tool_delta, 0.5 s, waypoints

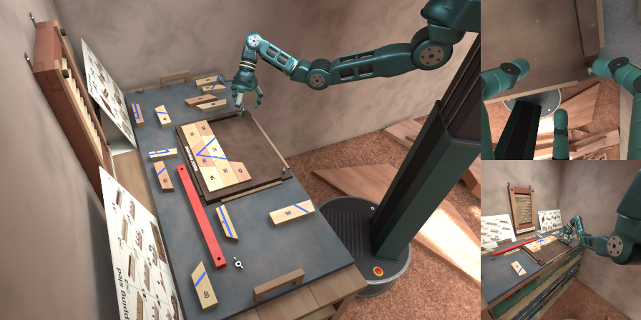R 19 756 1031, -3 100 2, 37 -1 93, 77, tips 0 -47 153, 41 23 153, -40 23 153. Base. Camera 872, 0 72 69, 100 -1 0

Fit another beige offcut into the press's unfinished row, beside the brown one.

R501500501500500500501t500500500i500500500m500500500 B587495425
